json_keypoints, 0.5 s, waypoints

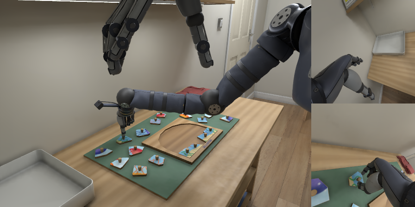R 591 -468 53, 0 0 -100, 10 -99 0, 12, tips 15 28 124, 15 66 125, 6 43 74, -10 40 66, -21 39 59. L 507 138 483, 0 0 -100, -100 0 0, 96, tips 15 12 123, 21 -106 124, 4 -106 125, -13 -107 122, -28 -104 102. Base. Camera 549 435 543, -10 -92 -37, -99 12 -1
{"right": {"points": [590.8, -468.3, 173.0, 589.2, -451.7, 53.1, 592.5, -483.9, 52.9], "thumb": [14.8, 27.6, 124.2], "index": [15.2, 66.5, 125.4], "middle": [6.2, 43.4, 73.9], "ring": [-9.6, 40.3, 65.6], "little": [-21.1, 38.6, 59.0]}, "left": {"points": [506.8, 137.8, 603.1, 448.7, 137.8, 483.2, 564.7, 137.8, 483.1], "thumb": [15.1, 12.0, 123.1], "index": [21.1, -105.7, 124.2], "middle": [4.0, -106.2, 125.3], "ring": [-12.5, -106.9, 121.6], "little": [-28.1, -104.4, 102.2]}, "base": [0.0, 0.0, 0.000]}

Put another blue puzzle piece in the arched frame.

{"right": {"points": [590.5, -469.0, 159.7, 589.2, -452.7, 39.8, 592.4, -484.3, 39.6], "thumb": [14.8, 27.6, 124.3], "index": [14.9, 65.7, 125.3], "middle": [5.7, 43.7, 73.7], "ring": [-9.7, 41.5, 64.0], "little": [-20.8, 38.6, 58.5]}, "left": {"points": [506.8, 137.5, 603.0, 449.2, 137.7, 482.8, 565.2, 137.7, 483.1]}, "base": [1.0, -0.1, 0.000]}
